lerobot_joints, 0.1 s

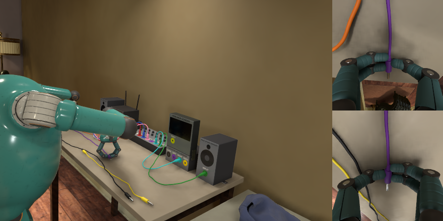R joints 79 22 -72 89 73 -96 91, 407 5 0, -2 -12 -99, 98 -18 0, 6, tips 0 -11 128, 12 12 129, -12 12 130. L joints 38 81 -39 83 78 -83 16, 414 555 4, -4 13 -99, -99 -11 2, 5, tips 0 14 130, 12 -6 130, -12 -9 131. Torso joints 484. Base. Camera -207 -1089 554, 66 72 -22, 75 -65 9
{"right_j1.pos": 78.6, "right_j2.pos": 22.4, "right_j3.pos": -71.7, "right_j4.pos": 88.8, "right_j5.pos": 73.4, "right_j6.pos": -95.6, "right_j7.pos": 90.9, "right_grip.pos": 5, "right_thumb_x.pos": 0.0, "right_thumb_y.pos": -11.0, "right_thumb_z.pos": 127.8, "right_index_x.pos": 11.5, "right_index_y.pos": 11.5, "right_index_z.pos": 129.0, "right_middle_x.pos": -11.5, "right_middle_y.pos": 12.0, "right_middle_z.pos": 129.7, "left_j1.pos": 38.0, "left_j2.pos": 80.7, "left_j3.pos": -38.5, "left_j4.pos": 83.0, "left_j5.pos": 77.8, "left_j6.pos": -83.1, "left_j7.pos": 16.4, "left_grip.pos": 4, "left_thumb_x.pos": 0.0, "left_thumb_y.pos": 14.3, "left_thumb_z.pos": 129.9, "left_index_x.pos": 11.5, "left_index_y.pos": -6.2, "left_index_z.pos": 130.5, "left_middle_x.pos": -11.5, "left_middle_y.pos": -9.4, "left_middle_z.pos": 131.3, "t1.pos": 484.2, "forward.pos": 0.0, "left.pos": 0.0, "turn_left.pos": 0.0}

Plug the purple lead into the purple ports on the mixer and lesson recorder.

{"right_j1.pos": 80.0, "right_j2.pos": 21.8, "right_j3.pos": -70.7, "right_j4.pos": 88.3, "right_j5.pos": 74.5, "right_j6.pos": -96.8, "right_j7.pos": 90.9, "right_grip.pos": 0, "right_thumb_x.pos": 0.0, "right_thumb_y.pos": 3.2, "right_thumb_z.pos": 117.3, "right_index_x.pos": 11.5, "right_index_y.pos": -0.4, "right_index_z.pos": 122.4, "right_middle_x.pos": -11.5, "right_middle_y.pos": -1.2, "right_middle_z.pos": 121.9, "left_j1.pos": 39.0, "left_j2.pos": 81.5, "left_j3.pos": -38.0, "left_j4.pos": 84.7, "left_j5.pos": 78.4, "left_j6.pos": -84.8, "left_j7.pos": 17.6, "left_grip.pos": 0, "left_thumb_x.pos": 0.0, "left_thumb_y.pos": -4.4, "left_thumb_z.pos": 116.5, "left_index_x.pos": 11.5, "left_index_y.pos": 6.9, "left_index_z.pos": 121.7, "left_middle_x.pos": -11.5, "left_middle_y.pos": 7.7, "left_middle_z.pos": 120.8, "t1.pos": 484.3, "forward.pos": 0.0, "left.pos": 0.0, "turn_left.pos": 0.0}
